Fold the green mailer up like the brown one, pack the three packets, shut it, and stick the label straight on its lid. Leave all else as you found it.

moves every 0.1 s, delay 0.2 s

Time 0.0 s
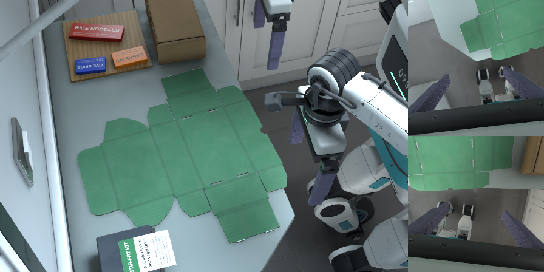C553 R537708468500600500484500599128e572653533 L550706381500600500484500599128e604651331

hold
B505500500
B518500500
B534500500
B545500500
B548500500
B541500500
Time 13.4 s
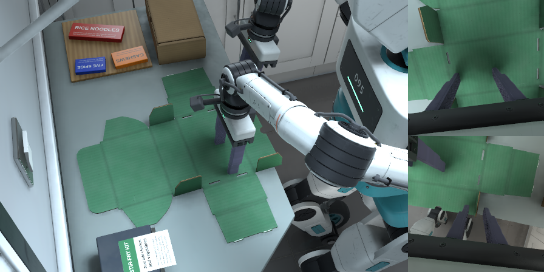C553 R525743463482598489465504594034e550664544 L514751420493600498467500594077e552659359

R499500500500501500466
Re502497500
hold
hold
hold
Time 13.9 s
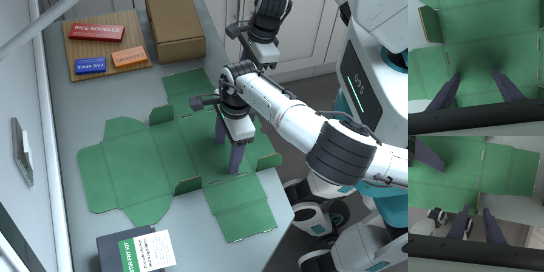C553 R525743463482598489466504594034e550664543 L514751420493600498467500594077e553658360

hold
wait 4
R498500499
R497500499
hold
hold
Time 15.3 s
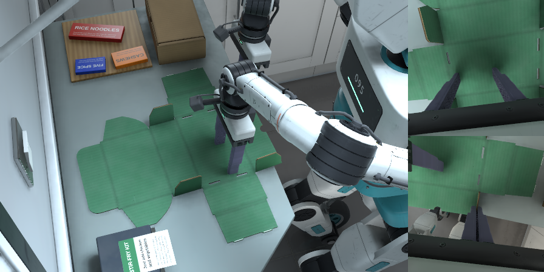C553 R524741463495600493466504594002e546664539 L514751420493600497467500594077e553658360

R486494495505500484500
R483495494505500487500
R480496493503500491500
R476499491502500497508
R472502489
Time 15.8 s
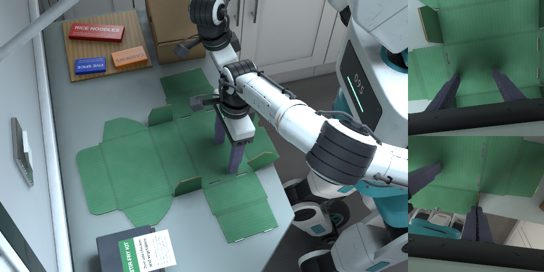C553 R518738461527596506467503594003e535664523 L514751420493600497466500594077e553658360

R470508489500501502500
R471513490500501502500
R475519491501500503500e492507482
R479521493501500503500
R487516496
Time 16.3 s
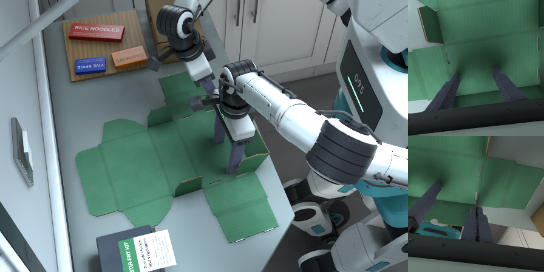C553 R506739457531594510466501594003e528668511 L514751420493600497465500594077e553658360

R494509499500501501531
L502512499
hold
hold
R495500499500500501500
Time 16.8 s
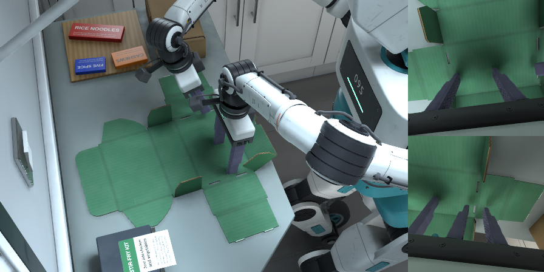C553 R501745455529595511466500594034e526670506 L514751420493600497465500594077e553658360

R479501493498500503500
R463501487496501506500
R455501485496501507500
R454501485495500507500
R454502484495500508500e494510473
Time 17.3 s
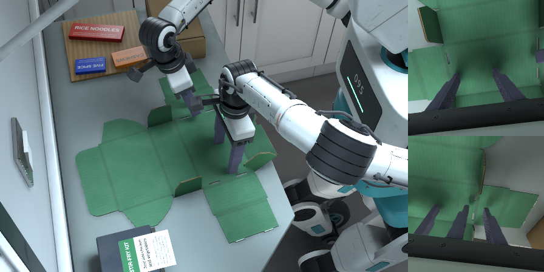C553 R492745452525597508467501594034e525672503 L514751420493600497465500594077e553658360

R457502485496500507500e497511472
R473501491497500505500e497507483
R489501497
hold
hold
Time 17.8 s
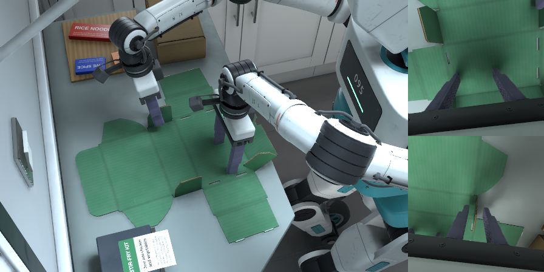C553 R472745444514599500467505594034e522678489 L514751420493600497465500594077e553658360

R497501498500499500500
R496501496500498500500
R497501496500498500466
hold
hold
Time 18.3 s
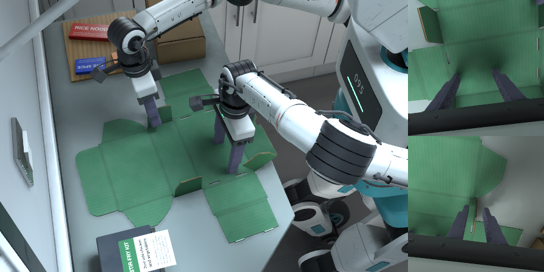C553 R471745443513599500465505594034e522679488 L514751420493600497465500594077e553658360

hold
hold
R499501499
hold
R499501499500500500500
hold
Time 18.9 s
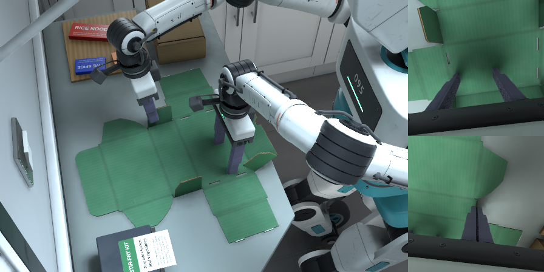C553 R470745443513599500465504593002e522679487 L514751420493600497465500594077e553658360

hold
R500498500497500507508
R502494501495500513500
R504493502493501516500
R505493503494501516500
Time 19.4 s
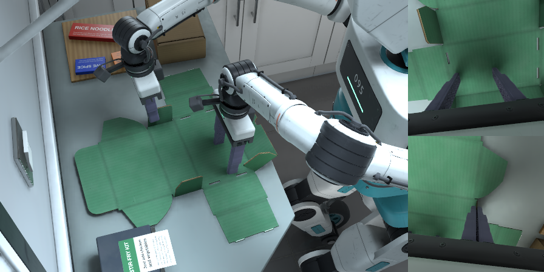C553 R471744443506600498464503593002e523676491 L514751420493600497465500594077e553658360

R507492503494500516500
R508492503494500516500e519482535
R509492503494500514500e519484530
R512493503495500512500
R518494505497499507500
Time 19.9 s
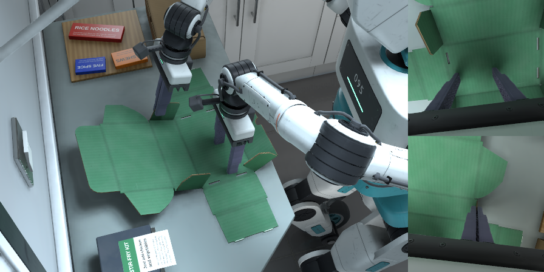C553 R474741445473596487464503593002e531665514 L514751420493600498467500594077e553658360

R524496506500499501500
R526500506501499498508 L501512498500499500500
R527506507502499497500
R526513507502499497500
R524516506502499498500e505499505
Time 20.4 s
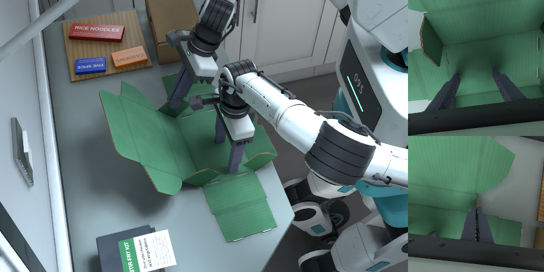C553 R483738449462591485465501594003e539660525 L514751420493600498468500595077e552658359

R517514504502499497500e502499501
Re499501499
R503506500
hold
R502505500501499499490
